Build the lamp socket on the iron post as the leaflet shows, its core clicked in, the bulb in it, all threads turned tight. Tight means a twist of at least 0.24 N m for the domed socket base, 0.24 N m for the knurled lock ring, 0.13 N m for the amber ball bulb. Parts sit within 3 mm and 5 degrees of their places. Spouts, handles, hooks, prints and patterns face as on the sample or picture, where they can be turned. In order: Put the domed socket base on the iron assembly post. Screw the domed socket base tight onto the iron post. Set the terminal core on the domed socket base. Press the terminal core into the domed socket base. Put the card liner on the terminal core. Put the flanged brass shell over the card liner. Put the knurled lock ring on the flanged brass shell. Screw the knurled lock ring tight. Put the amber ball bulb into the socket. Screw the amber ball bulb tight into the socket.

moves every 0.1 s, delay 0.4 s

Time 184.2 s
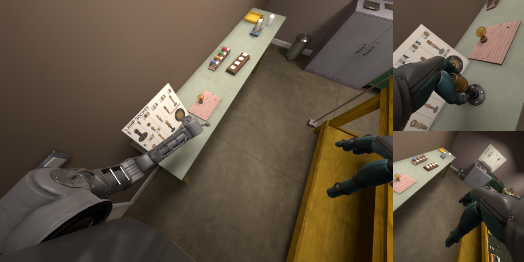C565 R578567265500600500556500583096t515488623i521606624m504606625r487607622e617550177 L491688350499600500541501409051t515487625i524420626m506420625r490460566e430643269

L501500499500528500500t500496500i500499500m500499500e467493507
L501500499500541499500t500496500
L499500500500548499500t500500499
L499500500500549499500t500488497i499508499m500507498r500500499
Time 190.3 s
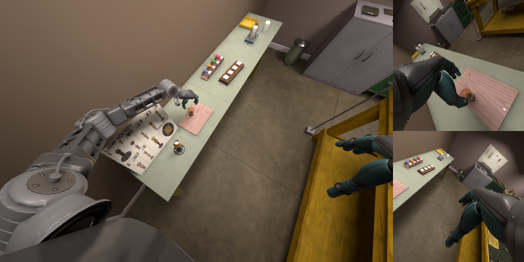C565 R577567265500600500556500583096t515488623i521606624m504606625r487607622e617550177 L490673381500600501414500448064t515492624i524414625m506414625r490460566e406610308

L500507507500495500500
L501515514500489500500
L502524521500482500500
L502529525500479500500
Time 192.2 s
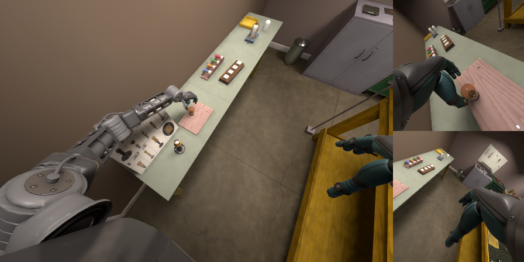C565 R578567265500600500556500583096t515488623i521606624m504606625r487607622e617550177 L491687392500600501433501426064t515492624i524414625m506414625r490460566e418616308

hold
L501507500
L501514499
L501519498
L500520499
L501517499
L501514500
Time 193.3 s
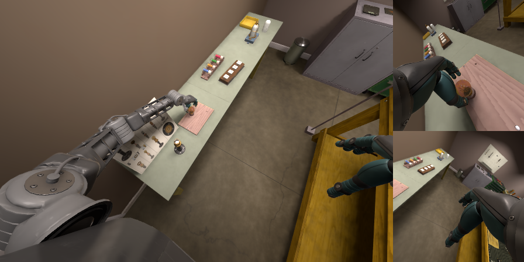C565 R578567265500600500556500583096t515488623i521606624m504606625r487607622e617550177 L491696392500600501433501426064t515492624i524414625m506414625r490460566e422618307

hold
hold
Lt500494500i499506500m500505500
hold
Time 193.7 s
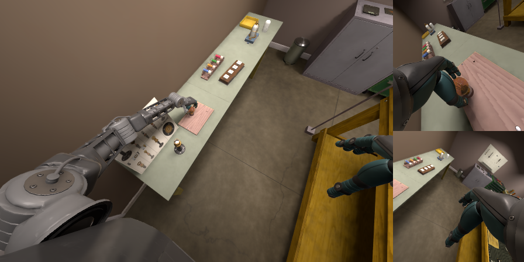C565 R577567265500600500556500583096t515488623i521606624m504606625r487607622e617550177 L491700392500600501433501426064t515492624i524414625m506414625r490460566e425619307

Lt500494500i500506500m500505500
Lt500495500i500505500m500505500
Li500505500m500505500
Lt500496500i500505500m500505500
Lt500501500i500504500m500505500
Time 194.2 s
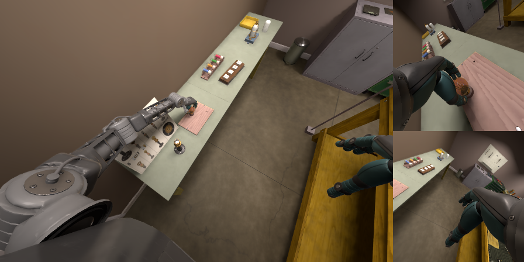C565 R577567265500600500556500583096t515488623i521606624m504606625r487607622e617550177 L491700392500600501433501426054t515488624i523419625m506418625r490460566e425619307

Lt500498500i500501500m500501500
Lt501491499i500502500m500502499r500500498
Lt501484498i499504500m500504499r500500497
L500495500t501485498i499505499m500505499r500500497
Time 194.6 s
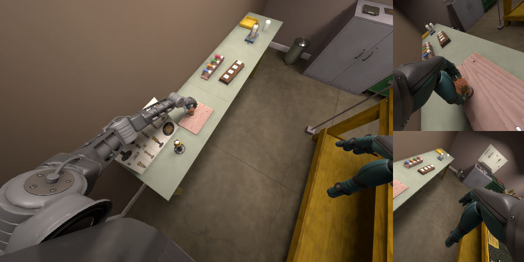C565 R578567265500600500556500583096t515488623i521606624m504606625r487607622e617550177 L491700392500600501433501426046t515485624i524424625m506423625r490460566e425619307

L500486500t501485498i499508499m500508499r500500497
L500476497500497500500i499509499m500509498r500500497
L501467490500493501500r500500497
L503462480500487501500m500508498r500500497
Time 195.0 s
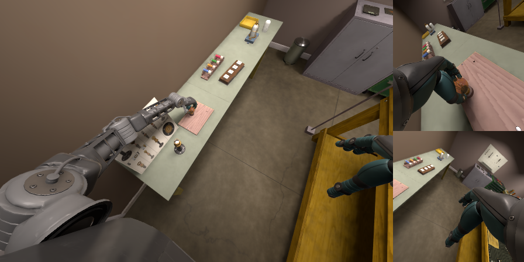C565 R578567265500600500556500583096t515488623i521606624m504606625r487607622e617550177 L491700392500600501433501426044t515483624i524424626m506423625r490460564e425619307

L505460470500481500500
L506460464500477500500r500499497
L506460462500476500500
L507461462500476500500
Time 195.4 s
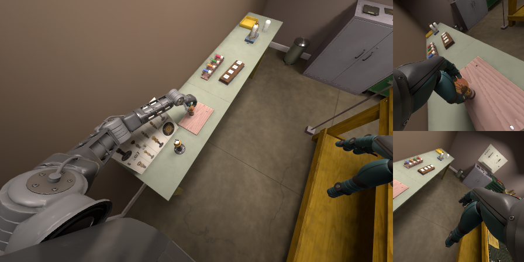C565 R577567265500600500556500583096t515488623i521606624m504606625r487607622e617550177 L492689389499600501438500421044t515483624i523425626m506424625r490460560e418618307

L507462461499476500500r500499499
L507467466499479500500e508506497
L505476474499484500500e509504499
L503485484499490501500t500485497r499499500
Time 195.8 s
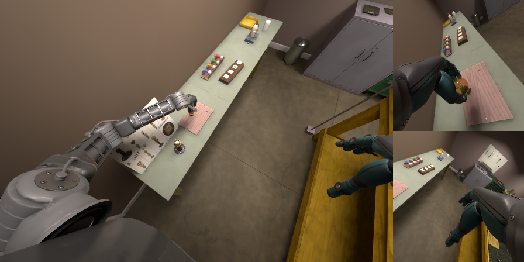C565 R578567265500600500556500583096t515488623i521606624m504606625r487607622e617550177 L494670372499600502471501404044t515483624i523425626m506424625r490459557e409621301

hold
L501499498499499500500
hold
hold
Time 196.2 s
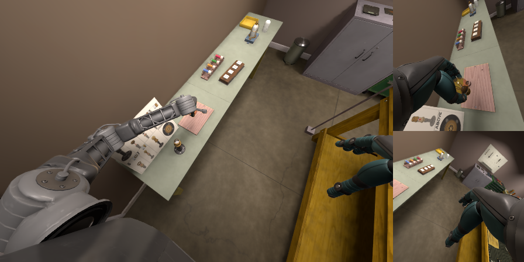C565 R577567265500600500556500583096t515488623i521606624m504606625r487607622e617550177 L496660361500600502493501400044t515483624i523425626m506424625r490458556e411622299

hold
hold
L501501500
hold
hold
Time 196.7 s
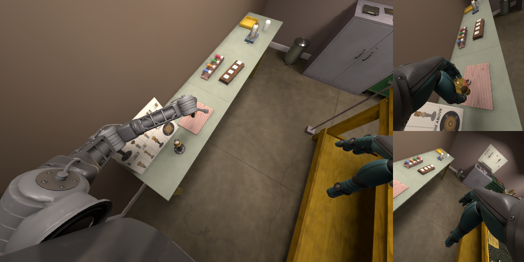C565 R577567265500600500556500583096t515488623i521606624m504606625r487607622e617550177 L497659360499600501495501400044t515483624i523425626m506424625r489457556e412623299

hold
B496500500
B485499500
B471499500
B456499500
B446498500
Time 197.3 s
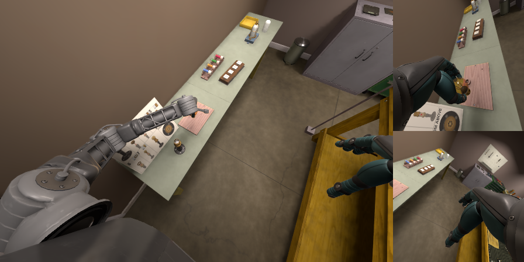C565 R578567265500600500556500583096t515488623i521606624m504606625r487607622e617550177 L497659360499600501495500400044t515483624i523425626m506424625r489457556e412623299

B440497501
B439497501
B443498500
B452499500
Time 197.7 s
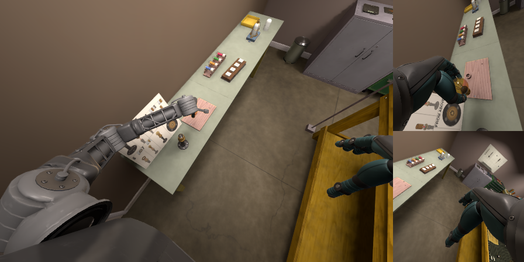C565 R578567265500600500556500583096t515488623i521606624m504606625r487607622e619550180 L497659360499600501495501400044t515483624i523425626m506424625r489457556e414623302

B464499500
B478499500
hold
hold
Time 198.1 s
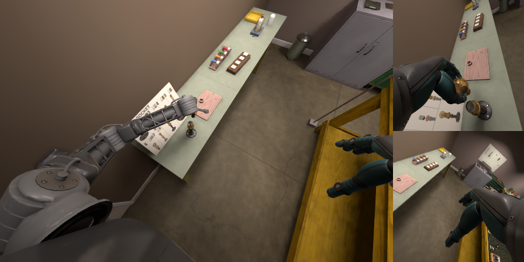C565 R577567265500600500556500583096t515488623i521606624m504606625r487607622e619550180 L497659360499600500495500400044t515483624i523425626m506424625r489457556e414623302

hold
hold
hold
Lt502485498
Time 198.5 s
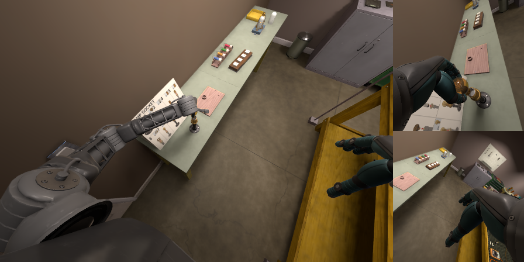C565 R577567265500600500556500583096t515488623i521606624m504606625r487607622e617550177 L497659360499600501495500400044t515483624i523425626m506424625r489457556e412623299

hold
hold
L502503502
L503506503
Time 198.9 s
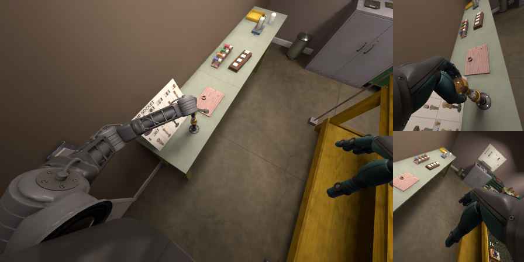C565 R578567265500600500556500583096t515488623i521606624m504606625r487607622e617550177 L497659360499600501495500400044t515483624i523425626m506424625r489457556e412623299

L503508502
L501508501
L500506500
hold
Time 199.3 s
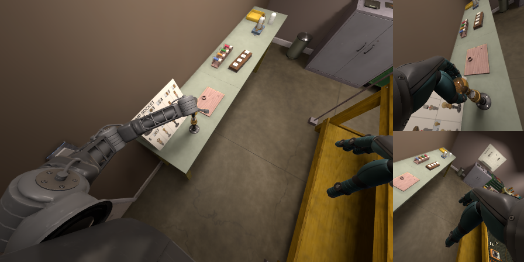C565 R578567265500600500556500583096t515488623i521606624m504606625r487607622e617550177 L497660361499600500495500400044t515483624i523425626m506424625r489457556e413623299

hold
hold
hold
hold
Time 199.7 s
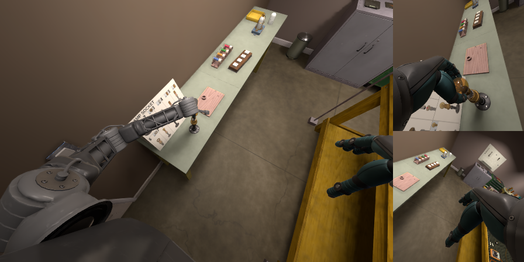C565 R577567265500600500556500583096t515488623i521606624m504606625r487607622e617550177 L498663361499600500495500400044t515483624i523425626m506424625r489457556e414624299

L500499501
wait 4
Lt500485497
hold
hold
L499502498500500499500
L499504496501500498500
L498506496
